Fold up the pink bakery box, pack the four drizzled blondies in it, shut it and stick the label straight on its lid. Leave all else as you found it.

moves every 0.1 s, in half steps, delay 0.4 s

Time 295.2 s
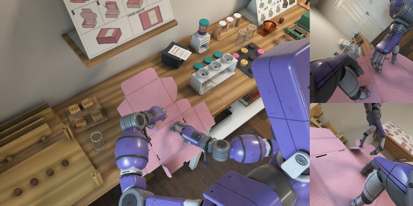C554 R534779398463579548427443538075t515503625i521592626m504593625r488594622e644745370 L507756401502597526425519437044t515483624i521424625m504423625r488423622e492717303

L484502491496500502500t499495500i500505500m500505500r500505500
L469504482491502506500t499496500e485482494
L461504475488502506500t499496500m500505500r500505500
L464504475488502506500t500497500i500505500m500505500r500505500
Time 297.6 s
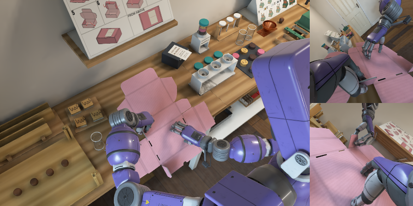C554 R534779398463579548427443538075t515503625i521592626m504593625r488594622e644745370 L493758392494599508421500439006t515470624i521450626m504449626r488449622e488710304

Lt505462479i497524487m501513492r501507497
Lr501507496
Lt505463480i497524487m501514493
hold
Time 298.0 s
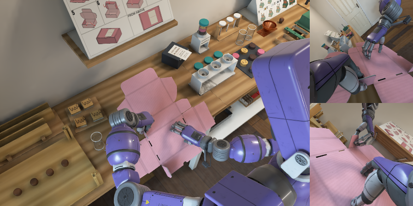C554 R534779398463579548427443538075t514503625i521592626m504593625r488594622e644745370 L493758392494599508421500439000t515465624i521452625m504450625r487449622e488710304

Lm501513493
hold
hold
R500508507495500496500 L497506500505498506500
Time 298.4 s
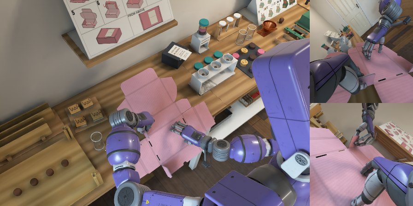C554 R534779398463579548427443538075t515503625i521592626m504593625r488594622e644745370 L494758392494600508421500439000t515464624i521453625m504451625r487450621e488711305

R498508509489500492500 L498510499512498511500
R497508510485500486500 L498514496519500514500
R496510512482500484500 L501518496522500517500
R496510512478502483500 L502520494523498520500
R496512512476502482500 L505524494527498520500r501504499
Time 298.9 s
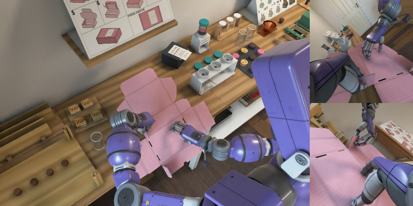C554 R534779398464581546426445539075t514503625i521592626m504593625r488594622e644745370 L494759392492599511421500439000t515464624i521453625m503451625r487451621e488711304

R496512515474502478500 L507528490529500522500
R496512515474502478500e470480543 L508530489529502522500
R498514513474502478500 L510532490529502522500
R499514512474500478500 L511536488528500523500
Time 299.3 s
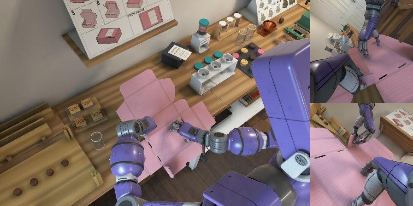C554 R533780398473590534421459546076t513502625i521592626m505592625r488594622e641743376 L493763392479594526421500438000t515464624i521453625m503452625r487452620e488714295

R500516510474500481500 L511538488526500522500
R500516510479502484500 L511536488524500518500
R500516507482502487500 L508534489519500514500
R501514506486500489500t501499500i500501500m500501500 L507532490513500512500
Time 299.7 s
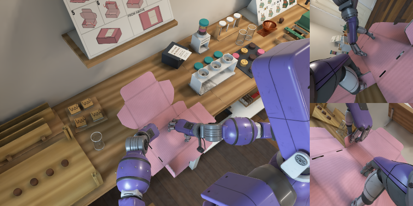C554 R532781399487598517416480551077t513500624i521592626m505592625r488594622e635739384 L494768390465582545421500438000t515464624i521453625m503453625r488453621e490718284

R503500502 L505524494508500509500
R504486501 Lt506462479r501504498
R502484501
hold
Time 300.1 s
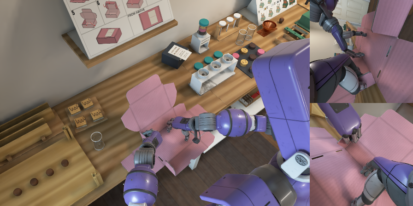C554 R532781400499600501415498553077t514501625i521592626m504593626r488594622e629736389 L496772389456569557421500438000t515465624i521453624m503453625r488453621e494723277

hold
hold
hold
hold
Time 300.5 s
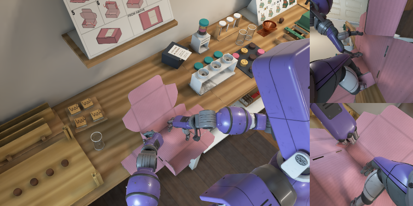C554 R533779400500600500415500553079t515500625i521593626m504594626r488594622e629735390 L496773388454566559421500438000t515465624i521453624m503453625r488453621e496725275

R498500503
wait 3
R497502500e497490510
Re497476528
Re497466538
Re497464538
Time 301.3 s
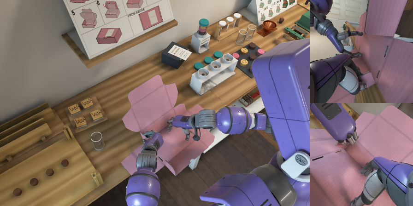C554 R532779400500600500415500553079t515500625i521593626m504594626r488594622e629735390 L496773388454566559421500438000t515465624i521453624m503453625r488453621e496725275

R503494500t500503500i500498500m500497500r500497500e499468534
R516478485499500502500t500508500i500493500m500491500r500491500e514480521 L498514499
R531464468503502510500t500511500i500490500m500488500r500488500e538494506 L498510499
R548472456511504528500t500511500i500490500m500488500r500488500
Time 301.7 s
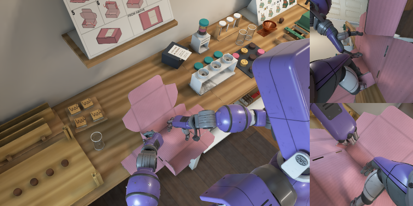C554 R532779400500600500415500553079t515500625i521593626m504594626r488594622e628731395 L496773388454566559421500438000t515465624i521453624m503453625r488453621e496724275

R563488447516504545500t500510500i500490500m500488500r500488500
R565496444519504554500t500510500i500489500m500489500r500490500e625524441
R562498444521504556500t500509500i500495500m500494500r500495500e619518429
R558502446517504553500t500503500i500494500m500496500r500497500e604516418 L498510499
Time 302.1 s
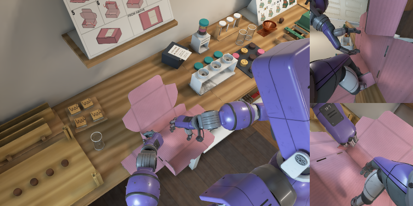C554 R535775397497600501416497554065t515507625i521587626m504586626r488586622e632726399 L496773388454566559421500438000t515465624i521453624m503453625r488453621e495724275

R555502451517504550500t500503500e588512413
R553506453518504546500t500502499i500496499m500498499e570508420
R552506454517504543500t500509498i500494499m500497499e546502442
R548512453517504543500t500501500i500500499m500501500e528504456
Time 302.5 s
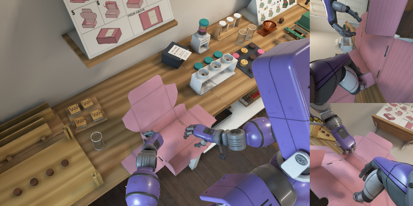C554 R547772386462591515426460553040t515519625i521575626m504573626r488573622e656731388 L496773388454566559421500438000t515465624i521453624m503453625r488453621e495724275

R527532460515504534500i500501500m500501500
R502556471512508517500
R486562482509510504500
R480554493507512498500
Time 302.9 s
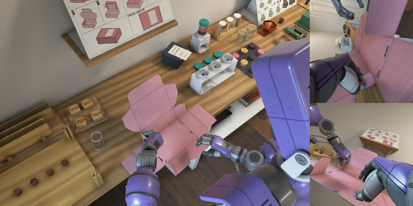C554 R558771377434570527446431549032t515523624i521570625m504570625r488572622e672732373 L496773388454567559421500438000t515465624i521453624m503453625r488453621e495724275

R471532508506514492500
R466508519507514490500
R462498524507516490500
R466496522506514492500
